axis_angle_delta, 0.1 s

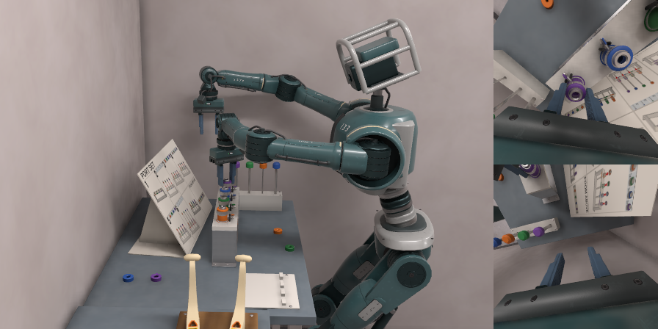R 607 -243 1048, -2 1 -100, 99 14 -1, 45. L 507 -57 920, 0 -1 -100, 74 68 0, 35. Base. Camera 189 1678 1525, 14 -95 -29, -99 -15 2

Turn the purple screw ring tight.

right position: 0.0 0.0 0.0; rotation: -0.94 -0.27 -0.20 0.1
left position: 0.0 0.1 0.0; rotation: 0.21 0.10 -0.97 0.4; gripper: 4.7
base: 0.0 0.0 0.0
